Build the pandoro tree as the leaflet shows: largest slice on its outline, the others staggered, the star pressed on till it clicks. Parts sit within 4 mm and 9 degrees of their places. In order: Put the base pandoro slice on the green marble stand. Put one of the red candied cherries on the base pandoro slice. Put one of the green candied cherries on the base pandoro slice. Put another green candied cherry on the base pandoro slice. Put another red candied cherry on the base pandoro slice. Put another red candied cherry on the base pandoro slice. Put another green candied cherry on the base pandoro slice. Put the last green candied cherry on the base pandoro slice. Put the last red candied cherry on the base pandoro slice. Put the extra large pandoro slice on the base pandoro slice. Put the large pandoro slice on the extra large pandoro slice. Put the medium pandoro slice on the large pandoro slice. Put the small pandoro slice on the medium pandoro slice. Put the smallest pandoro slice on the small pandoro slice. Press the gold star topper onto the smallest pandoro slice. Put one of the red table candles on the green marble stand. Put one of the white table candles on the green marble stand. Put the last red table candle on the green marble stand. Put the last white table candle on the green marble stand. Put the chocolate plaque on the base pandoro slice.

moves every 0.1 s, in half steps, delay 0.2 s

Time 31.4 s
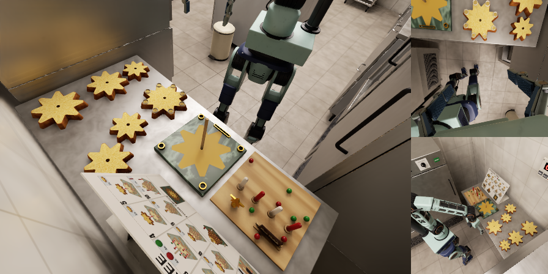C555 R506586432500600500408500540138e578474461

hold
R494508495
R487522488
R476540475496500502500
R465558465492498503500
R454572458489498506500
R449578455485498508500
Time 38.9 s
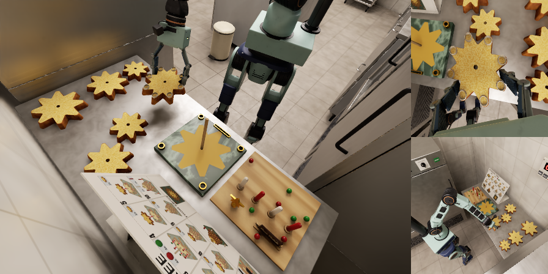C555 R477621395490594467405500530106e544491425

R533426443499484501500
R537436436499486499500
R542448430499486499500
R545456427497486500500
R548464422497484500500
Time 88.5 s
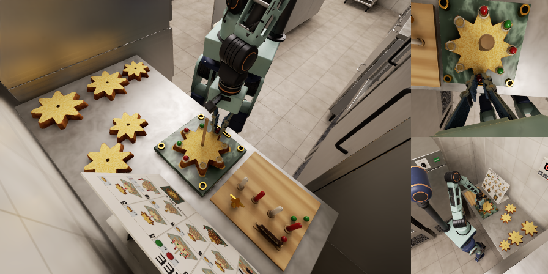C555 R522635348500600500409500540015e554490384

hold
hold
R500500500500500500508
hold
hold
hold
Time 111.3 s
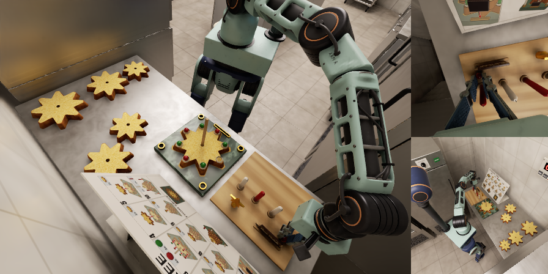C555 R570645265500600500422500563015e567551350

R500484500
R500462500
R494436503500496500500
R485424508500492500500
R472426512500488500500e503446514
R460444517501482501500
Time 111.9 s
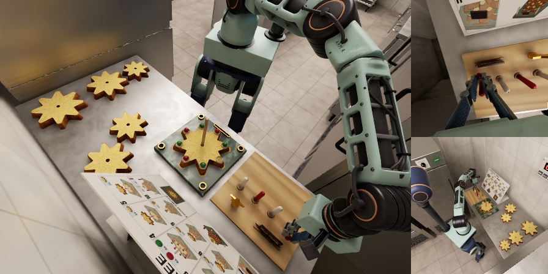C555 R569633266500600499420500560015e567542352

R444466525501478501500
R429482538500476500500
R427492555500472500500
R432496571501468501500
R438496579501468501500
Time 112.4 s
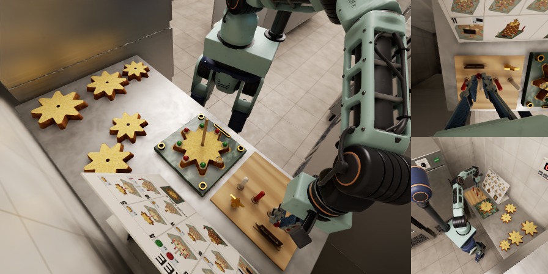C555 R553624275501600499409501542015e566526358

R438496585501468501500e493434540
R444496587501470501500
R447496590501470501500
R450496587501468501500
R450500590501468501500
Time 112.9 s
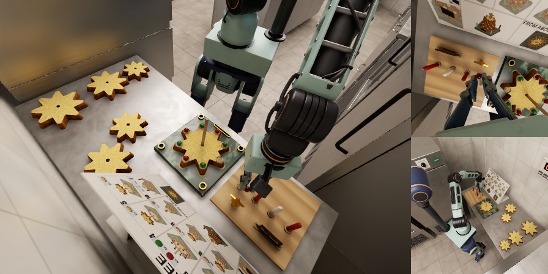C555 R537623298500600499401501513015e563507369

R452508584501474501500
R456518577503480500500
R467530559503488500500e486490506
R479534538501494501500e495504493
R490532520
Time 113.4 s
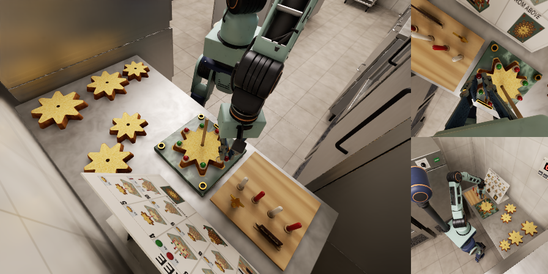C555 R525626319501600499400501491015e555496377

R495524509
R499514501
hold
hold
hold
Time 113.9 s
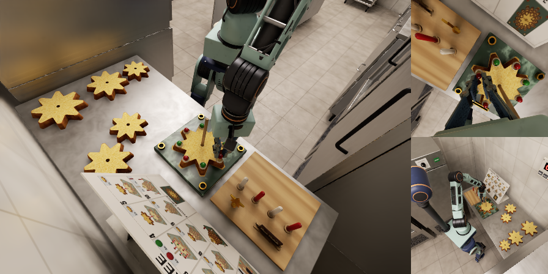C555 R524632322500600500401500490015e554498375

hold
R499508499
R499516499
R500516497
R501512499
R500508500
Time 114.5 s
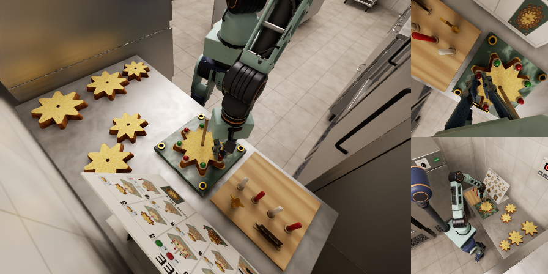C555 R523634322500600500401500490015e554499373

hold
hold
hold
R500500500500500500508
hold
hold
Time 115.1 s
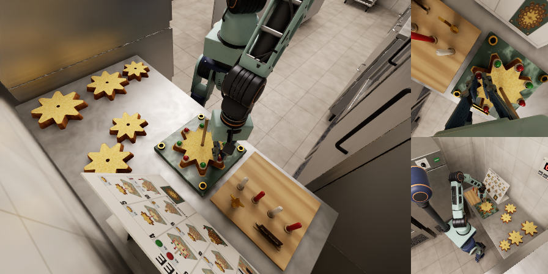C555 R523635322500600500401500490016e554500373

hold
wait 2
R499482501
R493466502
R473460503
R449466502
